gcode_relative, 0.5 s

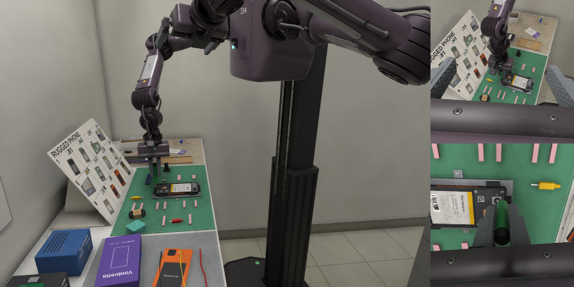R 420 -108 103, 1 0 -100, 99 -11 1, 14. L 352 175 557, 15 -88 -45, -99 -11 -13, 110. Base. Camera 504 862 562, -30 -89 -34, -95 32 0

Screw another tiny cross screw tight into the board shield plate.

T1 G91 G1 X1.7 Y-0.6 Z-0.1 A-0.1 B0.4 C-58.0 S0.0
T2 G91 G1 X0.2 Y-0.1 Z0.0
